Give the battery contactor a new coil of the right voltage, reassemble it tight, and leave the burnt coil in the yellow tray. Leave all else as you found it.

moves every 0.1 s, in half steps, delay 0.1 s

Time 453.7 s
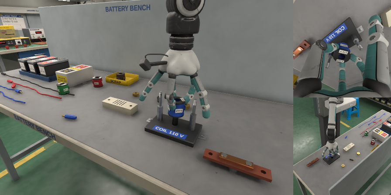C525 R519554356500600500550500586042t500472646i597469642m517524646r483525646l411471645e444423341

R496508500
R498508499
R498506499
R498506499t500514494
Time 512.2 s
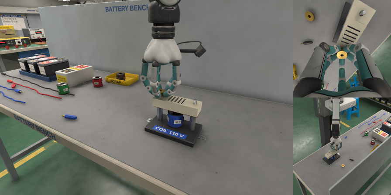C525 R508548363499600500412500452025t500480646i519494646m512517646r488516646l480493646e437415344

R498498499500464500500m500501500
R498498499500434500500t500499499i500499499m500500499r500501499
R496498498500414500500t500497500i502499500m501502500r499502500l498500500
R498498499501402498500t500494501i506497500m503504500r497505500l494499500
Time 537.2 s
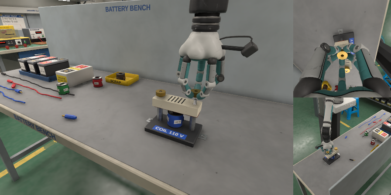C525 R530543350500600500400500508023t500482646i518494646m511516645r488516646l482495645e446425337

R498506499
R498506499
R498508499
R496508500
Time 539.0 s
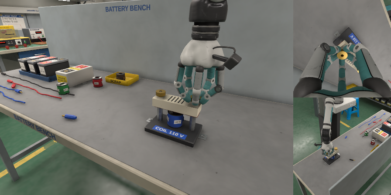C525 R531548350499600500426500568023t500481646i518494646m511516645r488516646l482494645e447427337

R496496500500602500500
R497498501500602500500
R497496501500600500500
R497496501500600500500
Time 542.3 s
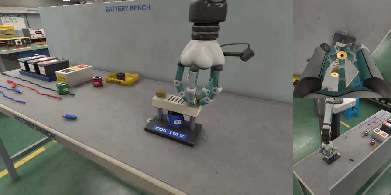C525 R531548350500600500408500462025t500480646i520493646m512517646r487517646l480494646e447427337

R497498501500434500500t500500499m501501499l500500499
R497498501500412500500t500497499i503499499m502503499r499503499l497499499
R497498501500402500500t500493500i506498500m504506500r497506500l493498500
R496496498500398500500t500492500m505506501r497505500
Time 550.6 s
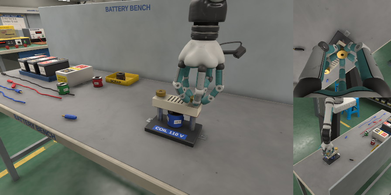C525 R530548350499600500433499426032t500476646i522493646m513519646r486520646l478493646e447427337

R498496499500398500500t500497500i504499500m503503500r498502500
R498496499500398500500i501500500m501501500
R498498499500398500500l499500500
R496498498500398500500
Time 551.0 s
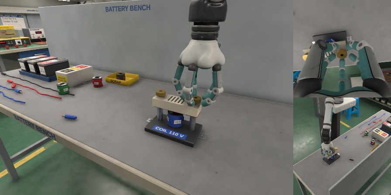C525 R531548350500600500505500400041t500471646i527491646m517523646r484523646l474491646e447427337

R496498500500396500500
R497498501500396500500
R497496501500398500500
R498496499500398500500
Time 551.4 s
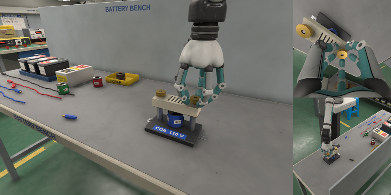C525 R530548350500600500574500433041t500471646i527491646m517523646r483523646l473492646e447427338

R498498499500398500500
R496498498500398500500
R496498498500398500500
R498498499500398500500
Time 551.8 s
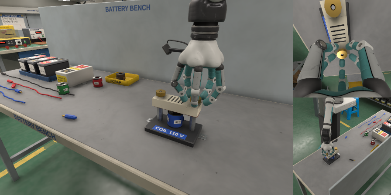C525 R530548350500600500600500505041t500471646i527491646m517523646r483523646l473492646e447427337

R497498501500396500500
R497496501500396500500
R497496501500398500500
R498498499500398500500
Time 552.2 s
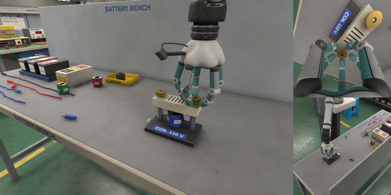C525 R530547350500600500567500574041t500471646i527491646m517523646r483523646l473492646e447427337

R498498499500398500500
R496498498500398500500
R496498500500398500500
R497496501500396500500
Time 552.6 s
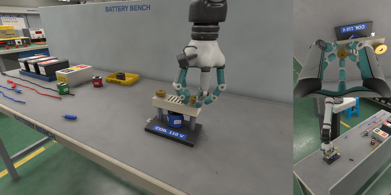C525 R530548350500600500495500600041t500471646i527491646m517523646r483523646l473492646e447427337

R497496501500396500500
R498498499500398500500
R496498498500398500500
R496498498500398500500
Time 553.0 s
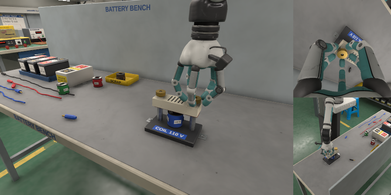C525 R531548350500600500426500567041t500471646i527491646m517523646r483523646l473492646e447427337

R498498499500398500500
R497498501500420500500
R497496501501462498500
hold
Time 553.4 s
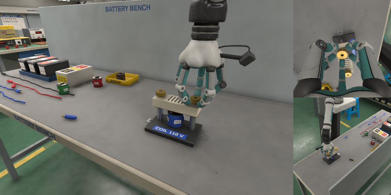C525 R530548350500600499400500508041t500471646i527491646m517523646r483523646l473492646e448427338

R496498498500500500500
hold
R498498499
Rt500503500i497501500m498498500r502498500l503501500
R497496501500502500500t500506500i494502500m496495500r504495500l506502500
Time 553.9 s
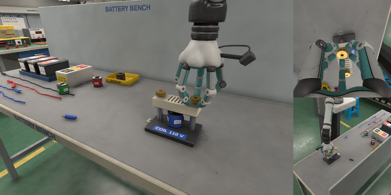C525 R531548350500600500400500507041t500471646i527491646m517523646r483523646l473492646e447427337

R497496501500504500500t500509500i491503500m495493500r505492500l509503500
R498498499500506500500t500504500i496501500m497496500r503496500l504501500
R496498498500514500500t500504500i495501500m497496500r503496500l505501500
R496498498500530500500t500502499i496501498m498497498r502497498l504501498
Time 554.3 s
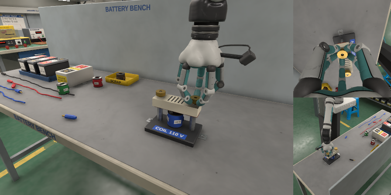C525 R531548350500600500401500510027t500479646i521493647m513518647r487517647l480494647e447427338

R498498499501554498500t500507496i489504494m493491494r507491494l511504494
R498498499501582498500t500510495i486505492m491488492r509488492l515505492
R498496499500600500500r508488493
R498496499500606500500t500510495i486505492m490487492r508487492l515504492
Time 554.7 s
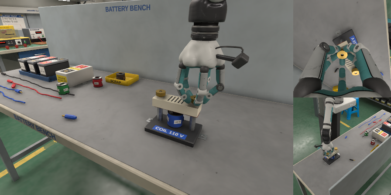C525 R531548350500600500413500549024t500480646i519494646m512517646r489516646l481494646e447427337

R496496500500606500500t500511494i484506490m489486490r509485490l517505490
R496496500500604500500t500513493i482506489m488484489r510484489l518505489
R498496499500604500500l518506489
R497496501500606500500
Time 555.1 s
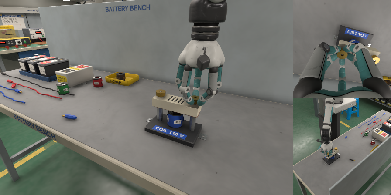C525 R531548350500600500475500597023t500480646i518494645m512517646r489516646l482494646e447427337

R496496500500606500500
R497496501500606500500
R497496501500606500500
R497496501500604500500
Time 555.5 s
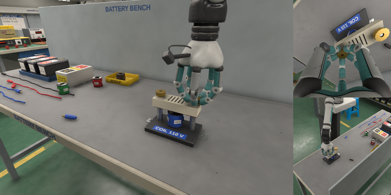C525 R531548350500600500552500585023t500480646i519494645m512516646r489516645l482494646e447427337

R497496501500604500500
R497496501500606500500
R497496501500604500500
R497496501501602498500
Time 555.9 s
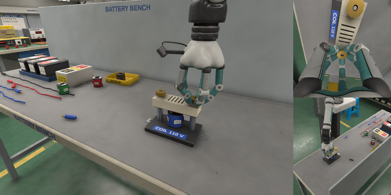C525 R530548350500600500598500522023t500480646i518494645m512516646r489516645l482494646e447427337

R497496501501602498500
R498496499500600500500
R498496499500600500500
R497496501500600500500
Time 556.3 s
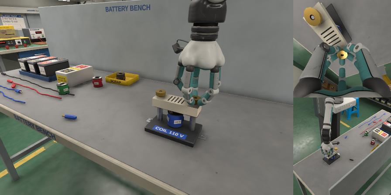C525 R530548350500600500585500447023t500480646i518494645m512517646r489516645l482494646e447427337

R497496501500600500500
R497496501500604500500
R498496499500606500500
R498496499498604499500
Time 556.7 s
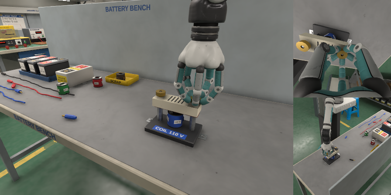C525 R530548350500600500524500403023t500480646i518494645m512517646r489516645l482494646e447427337

R498496499498604499500r509484490l518507489
R498496499501606498500
R498496499501606498500
R498496499500606500500
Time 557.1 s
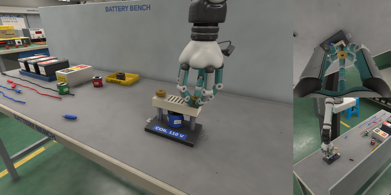C525 R530548350500600500447500416023t500480646i518494645m512517646r489516646l482494646e447427337

R498496499500592500500
R498496499500552500500
hold
Rt500511494i485505492m491486491r508486491l516507490
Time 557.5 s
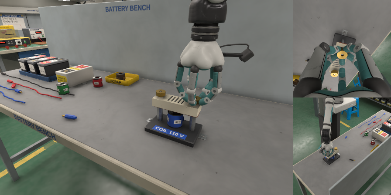C525 R530548350500600500407500463023t500480646i518494645m512517646r489516646l482494646e448427337

Rt500513493i483506490m490484490r509484490l518507489
Rt500509496i488504494m493489494r506489494l512505493
Rt500502499i497501499m498497499r502497499l503501499
R498496499500498500500t500499500i501500500m500501500r500501500l499500500
R498498499500494500500
R498498499500484500500t500499499i501500499m500500499r500500499l500500499
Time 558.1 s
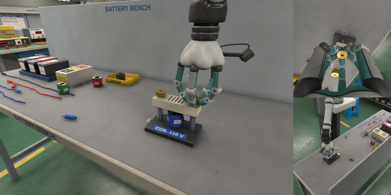C525 R531548350500600500407500463026t500479646i520494646m513518646r488517646l480494646e448427337

R496498498500458500500m501500499r500500499l500500499
R496498500500430500500t500496500i503498500m502502499r498502499l497499499
R496498500500410500500t500494501i505498501m504504500r496505500l493499500
R498498499501402498500i506497501m503504501r496506500
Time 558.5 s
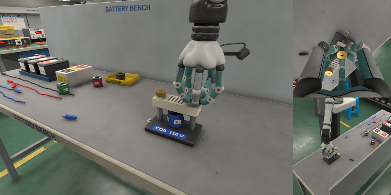C525 R531548350499600500423499436029t500478645i521494645m513519645r487518646l479493646e448427337

R498498499501398498500t500497501r497504501
R496496500500398500500r499502501
R497496501500398500500t500499500i501500500
R498498499500396500500t500499500
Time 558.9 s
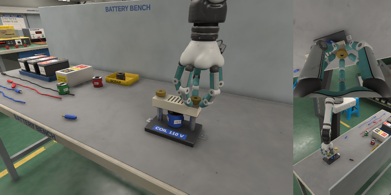C525 R530548350500600500489500401040t500472647i527491646m516522646r483523646l473492646e447427337

R498498499500396500500
R496498498500398500500
R496498500500398500500
R497498501500398500500
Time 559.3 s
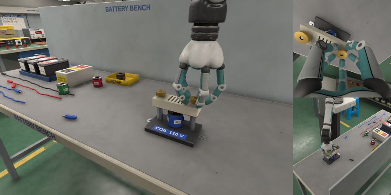C525 R531548350500600500563500422040t500472646i527491646m516522646r483523647l473492646e447427337

R498496499500398500500
R498496499500398500500
R498498499500398500500
R497498501500396500500
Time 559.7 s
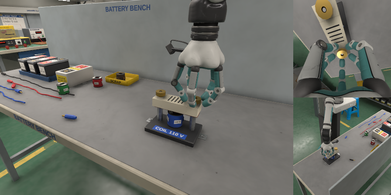C525 R531548350500600500599500489040t500472646i527491646m516522646r483523647l473492646e447427337

R497498501500396500500
R498498499500398500500
R496498498500398500500
R496496498500398500500
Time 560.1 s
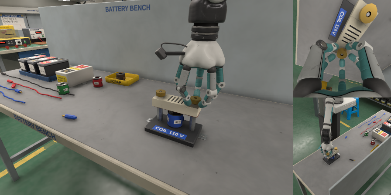C525 R531548350500600500578500563040t500472646i527491646m516522646r483523647l473492646e448427337

R497496501500398500500
R497498501500398500500
R497498501500396500500
R498498499500396500500
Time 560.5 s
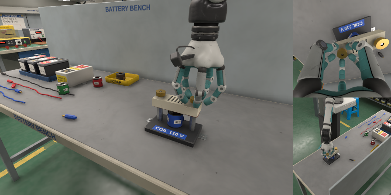C525 R531548350500600500511500599040t500472646i527491646m516522646r483523647l473492646e448427337

R496498498500398500500
R496498498500398500500
R497496501500398500500
R497496501500398500500
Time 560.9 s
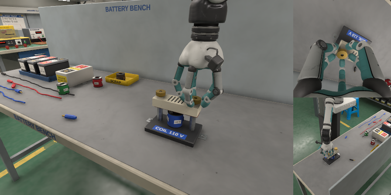C525 R530548350500600500437500578040t500472646i527491646m516522646r483523647l473492646e448427337

R498498499500398500500
R496498498500410500500
R496498498501448498500
hold
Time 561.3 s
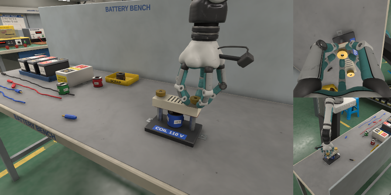C525 R531548350499600499401500514040t500472646i527491646m516522646r483523647l473492646e448427338

Rm501501500
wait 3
R497498501
hold
hold
Rr500499500
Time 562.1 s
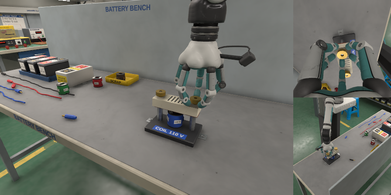C525 R531548350500600500400500508041t500472646i527491646m517523646r483523647l473492646e447427337

R496498498500502500500t500504500i497501500m498497500r503496500l503501500
R496498498500504500500t500507500i493502500m496494500r505494500l507502500
R497498501500508500500t500508500i490503500m494492500r503496500l510503500
R497496501500522500500t500505500i495501500m497496500r503495500l504501500
R497496501500542500500t500504500i495502500m497496500r503496500l505501500
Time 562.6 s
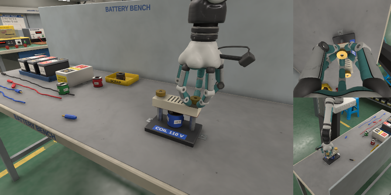C525 R530548350500600500401500511030t500478647i522493647m514519647r487519647l478493647e447427337

R496498498500570500500t500503498i495502497m497496497r503496497l505501497
R496498498500592500500t500508495i488505493m492490493r507490493l513503493
R497498501500602500500t500510494i485506491m490488491r509488491l516504491
R497496501500606500500t500511494i484506490m489487491r510487491l517505490
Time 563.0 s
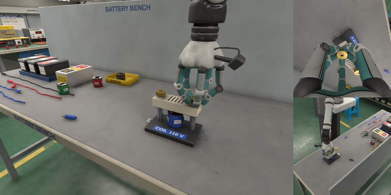C525 R530548350500600500418500557024t500480646i519493646m512516646r488516646l480494646e448427337

R497496501500606500500t500512493i482506489m488486489r510486490l519505489
R498496499500606500500t500513493i481507489m487485489r511485490
R498494499500606500500
R497494501500604500500i481506489m487486489l519505489
